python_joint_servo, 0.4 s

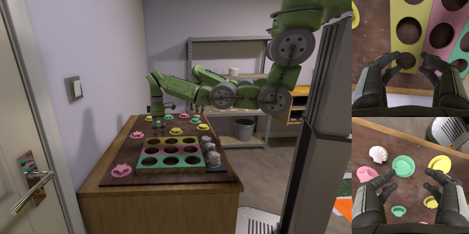R joints 3 -11 77 46 60 -148 -74, 515 -216 105, 0 1 -100, -66 75 1, 62, tips 18 -39 147, 18 39 147, -18 38 147, -18 -39 147. L joints 0 8 70 28 50 -135 -9, 581 197 105, 0 0 -100, -51 86 0, 41, tips 19 29 146, 18 -29 147, -18 -30 147, -18 29 147. Torso joints 726. Base. Camera 171 895 456, 39 -86 -33, -91 -40 -3
right.servo_j([0.046, -0.186, 1.348, 0.803, 1.055, -2.580, -1.293])
right.gripper.move(0.062)
right.move_thumb(0.018, -0.039, 0.147)
right.move_index(0.018, 0.039, 0.147)
right.move_middle(-0.018, 0.038, 0.147)
right.move_ring(-0.018, -0.039, 0.147)
left.servo_j([0.000, 0.141, 1.228, 0.483, 0.878, -2.350, -0.165])
left.gripper.move(0.041)
left.move_thumb(0.019, 0.029, 0.146)
left.move_index(0.018, -0.029, 0.147)
left.move_middle(-0.018, -0.030, 0.147)
left.move_ring(-0.018, 0.029, 0.147)
torso.move(0.726)
base.move(0.000, 0.000, 0.000)

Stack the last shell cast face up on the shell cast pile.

right.servo_j([0.207, 0.038, 1.107, 0.827, 1.052, -2.584, -1.876])
right.move_middle(-0.018, 0.039, 0.147)
left.servo_j([0.000, 0.141, 1.230, 0.482, 0.879, -2.352, -0.164])
left.move_middle(-0.018, -0.029, 0.147)
